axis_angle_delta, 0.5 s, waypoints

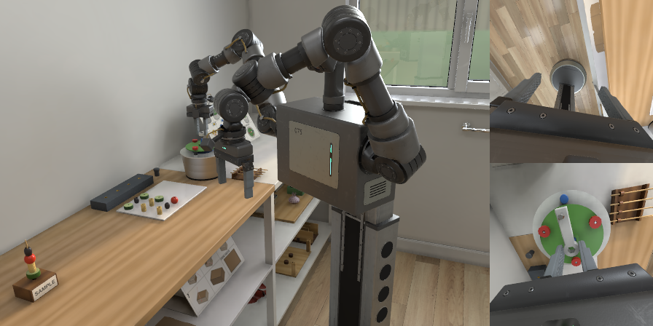R 100 -748 197, 0 0 -100, -56 83 0, 28. L 453 56 300, 0 0 -100, 0 -100 0, 110. Base. Camera 1014 937 743, -53 -78 -34, -82 57 -4

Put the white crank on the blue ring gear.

right position: 0.3 0.2 -0.8; rotation: -0.02 0.02 -1.00 3.5; gripper: 0.1
left position: 0.0 0.0 0.1
base: 0.0 0.0 0.0
